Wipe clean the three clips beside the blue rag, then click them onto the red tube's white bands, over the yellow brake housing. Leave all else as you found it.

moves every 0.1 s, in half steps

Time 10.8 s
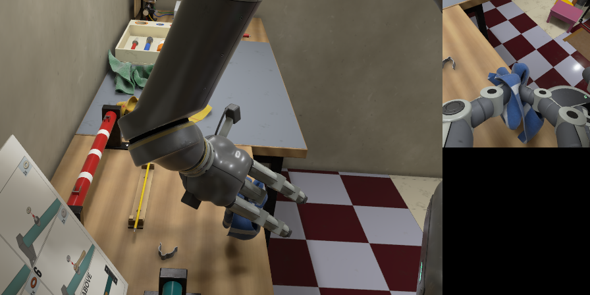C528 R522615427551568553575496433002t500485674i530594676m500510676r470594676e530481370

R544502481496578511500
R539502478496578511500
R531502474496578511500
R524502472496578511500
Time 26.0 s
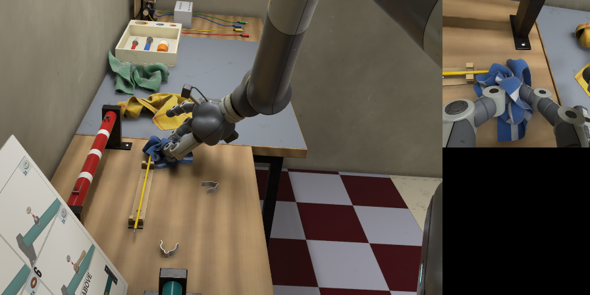C528 R485635500431567527517478596001t500486676i530594676m500511678r470594677e541506429

R518502534t500508497m500488495
R475500536t500507497m500490496
R462500495m500489495
R481500458t500509496m500487494
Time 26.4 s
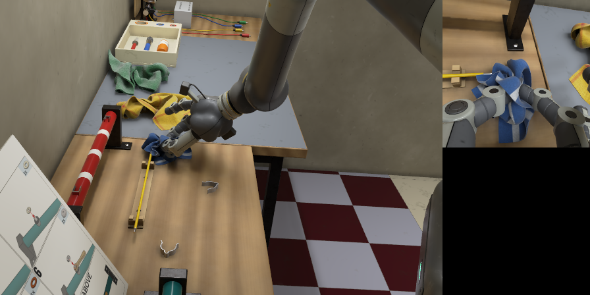C528 R481635503430567527517479596001t500486676i530594676m500511678r470594677e541508430

R520498471t500508497m500489495
R544498500t500507497m500490496
R511502504t500508497m500488495
R465502495t500507497m500490496
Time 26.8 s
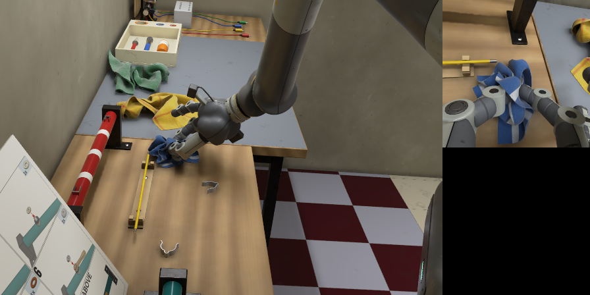C528 R484635501430566527517479596001t500486676i530594676m500511678r470594677e542506429

R466500515m500489495e498512507
R500500541m500490496
R535500523m500489495
R539500478m500490496
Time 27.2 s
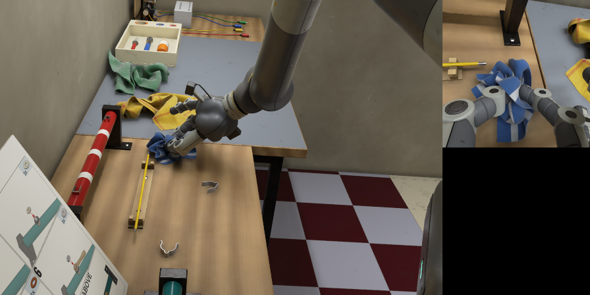C528 R486635504431567527517479596001t500486676i530594676m500511678r470594677e543507431

R499498462
R461498478m500489495
R467502520t500509496m500487494
R500502544t500507497m500490496
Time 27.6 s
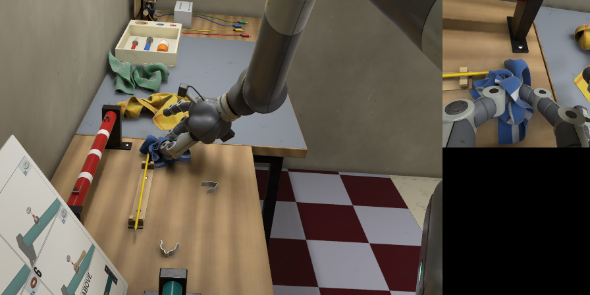C528 R481635503431567527517479596001t500486676i530594676m500511678r470594677e541507430

R534498519m500489496
R542498481m500490496
R511498478
R479500497
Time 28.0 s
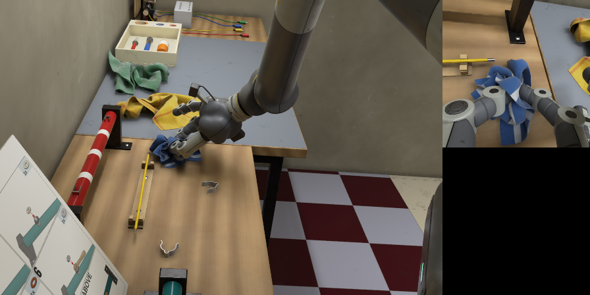C528 R486635502430566527517479596001t500486676i530594676m500511678r470594677e543506431

R478502505
R491502502
hold
hold
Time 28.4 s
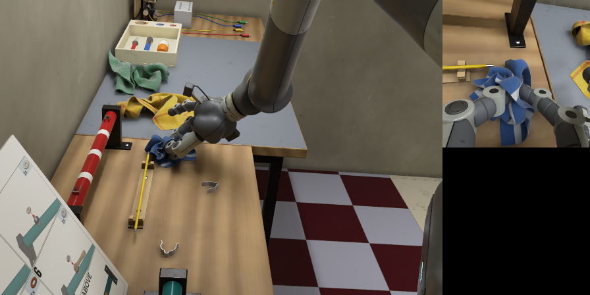C528 R484635503431567527517479596001t500486676i530594676m500511678r470594677e542507430

R500496500
R500478497
R501456492
R502438475
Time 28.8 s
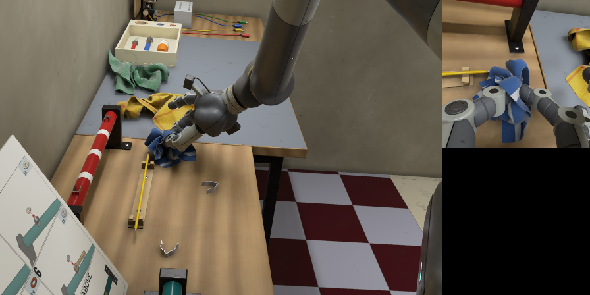C528 R484629501431567527517479596001t500486676i530594676m500511678r470594677e543503428

R505424459
R509416451498496501500m500489495
R513418447497490500500t500509496m500487494
R530446433496482501500t500510496m500485493
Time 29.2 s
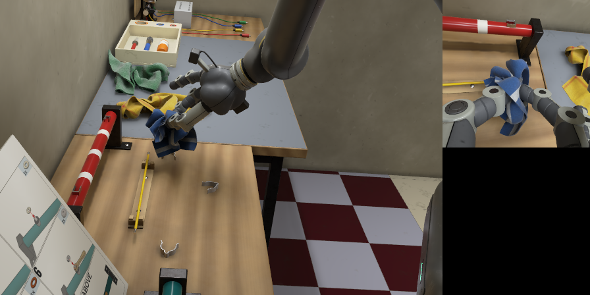C528 R486611490429566524513479597001t500486676i530594676m500511678r470594677e549487418

R544476415494476502500t500512495m500483492
R552496405493476501500t500513494m500480491
R552502403493476501500t500515494m500478490
R552504403493474504500
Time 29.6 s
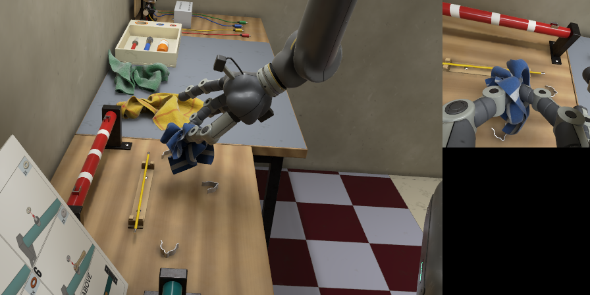C528 R497610469426566509496483598001t500486676i530594676m500510678r470594677e556479415

R553504404494470505500m500479490
R554506406494472505500
R553506404493476504500
R549504405493478504500
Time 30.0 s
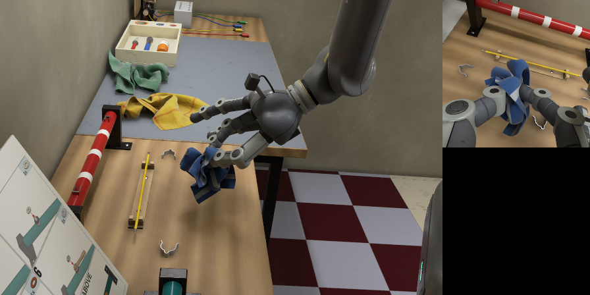C528 R509611448424564492479486597001t500486676i530594676m500511678r470594677e563476415

R545504413495480504500
R536504434495480504500
R524504457495482504500
R512504480
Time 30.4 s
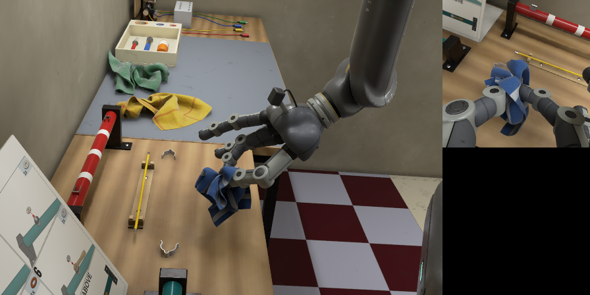C528 R516611435423562481467488594001t500486676i530594676m500510678r470594677e567475416

Rt500513494m500482491
Rt500508496m500488495r500499500
Rt500507497m500490496
hold
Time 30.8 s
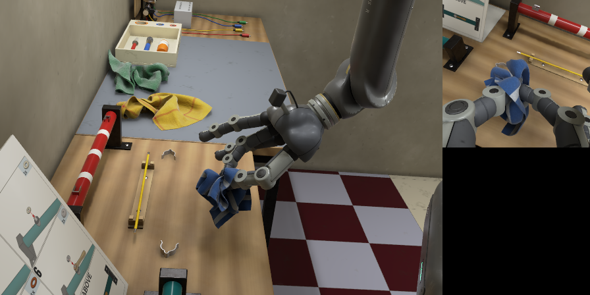C528 R516611435423561481467488594001t500486676i530594676m500511678r470593677e567475417

Rr500501500
hold
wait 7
R496498511503510497500
R490494526506522495500
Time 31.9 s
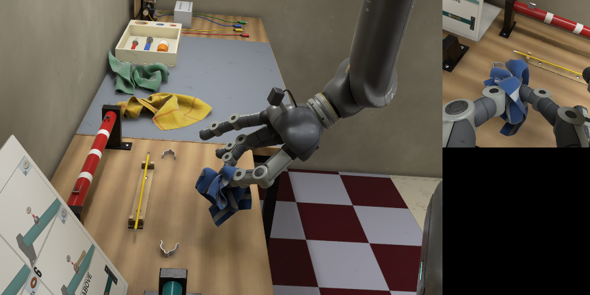C528 R515611437423563485471487595001t500486676i530594676m500511678r470594677e567475416

R483490548511532494500t500508497m500489496r500500499
R478490568512538493500t500509496m500487494
R481504571511536494500t500511495m500484493
R484520565509530495500t500512495m500482492
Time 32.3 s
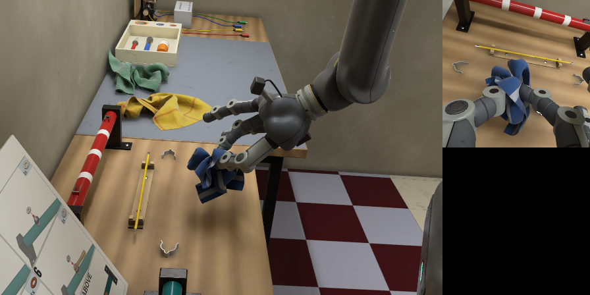C528 R511611451426566509495481598001t500486676i530594676m500511678r470594676e564472410

R488542564507518496500t500513494m500480491e474534534
R491558567t500515493m500478489e475554557
R495564569e473564564
R495562563500500500500
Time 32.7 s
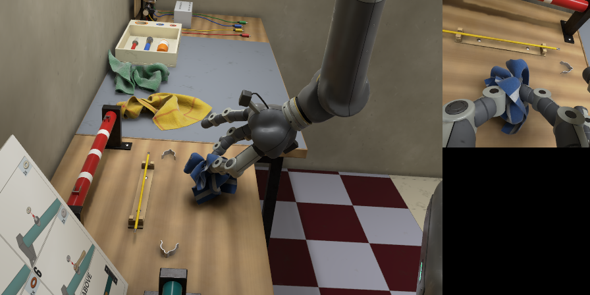C528 R509623466427567514500479598001t500486676i530594676m500511678r470594676e558482420

R495554554
R495548541
R497542528
R500534513t500512495m500481492
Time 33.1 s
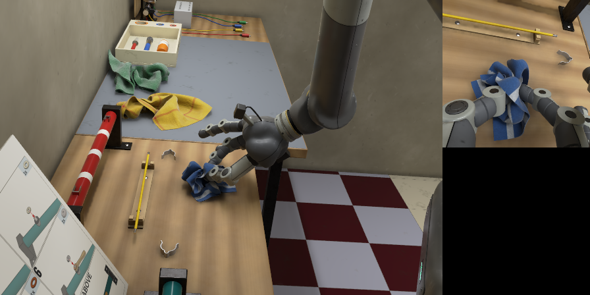C528 R508634474427567514500479598001t500486676i530594676m500511678r470594676e555494430

R508518491t500511496m500484493r500500501
R513506479t500507497i500499500m500490496r500499501
R512500508
R504500543i500501500r500499500
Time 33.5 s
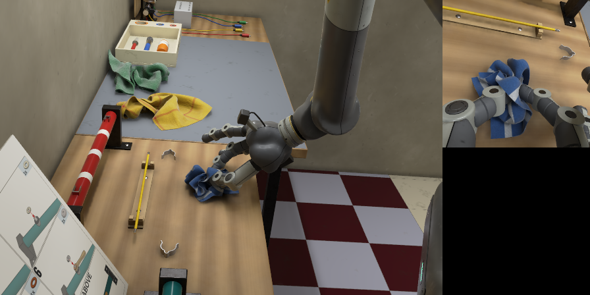C528 R510635474427567515500479598001t500486676i530593677m500511678r470594677e555495431

R479502528i500501500
R458500490r500501500
R485498463t500508497m500489495
R529498466t500507497m500490496
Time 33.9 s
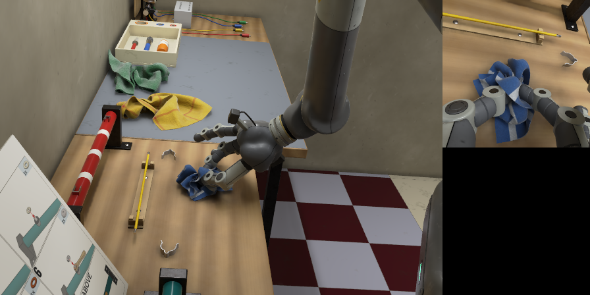C528 R507635472427567515500479598001t500486676i530594676m500511678r470595677e553496430

R538498508t500509497m500488495
R518500540t500510496m500486494
R500502510t500509497m500488495
R492500465t500507497m500490496
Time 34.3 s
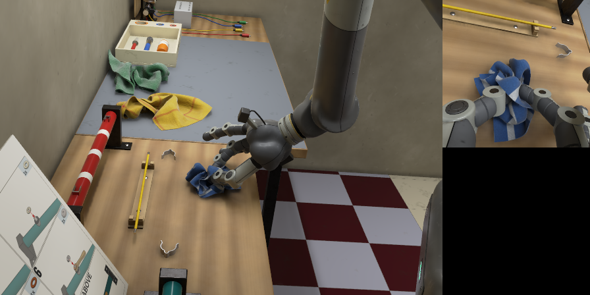C528 R510635474427567514500479598001t500486676i530594676m500511678r470595677e555496432

R471498477
R459500516
R494502536
R537500526
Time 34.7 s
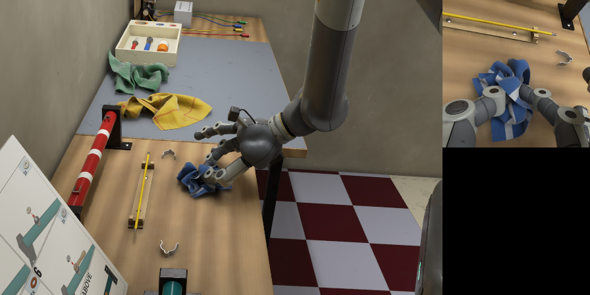C528 R507635476427567514500479598001t500486676i530594676m500511678r470595677e553496431

R537498488t500509497m500488495e522494508
R507500455t500507497m500490496
R487500475t500508497m500489495
R485500510t500507497m500490496
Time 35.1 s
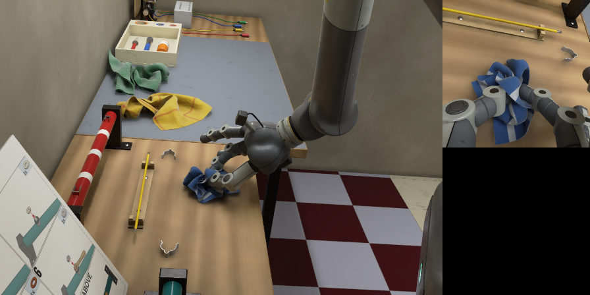C528 R509635472427567515500479598001t500486676i530594676m500511678r470594677e555495431

R492502522
hold
hold
R499498498
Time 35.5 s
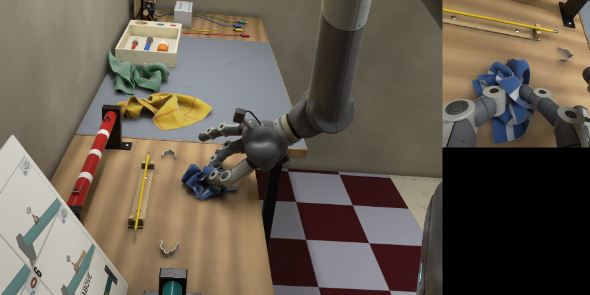C528 R508635474427567515500479598001t500486676i530594676m500511678r470594677e554496431

hold
hold
R499478496
R501452489
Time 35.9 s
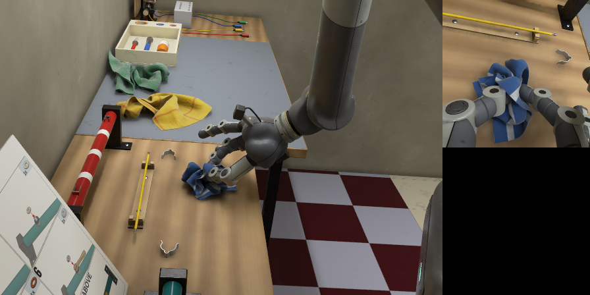C528 R508632474427567515500479598001t500486676i530594676m500511678r470594677e555494430

R505432472
R507420455
R508414450497494500500t500508497m500488495
R512420446496484498500t500509496m500486494
